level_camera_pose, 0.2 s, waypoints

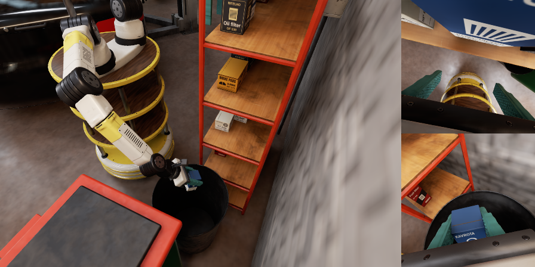R -13 879 510, 61 75 24, 34 2 -94, 49. L 58 360 977, 0 100 0, -42 0 -91, 110. Camera 1508, 0 75 66, 100 0 0
R497720377561575524534502406049 L515590494500600500458500409110

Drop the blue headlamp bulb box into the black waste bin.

R494732376560578520531501405044
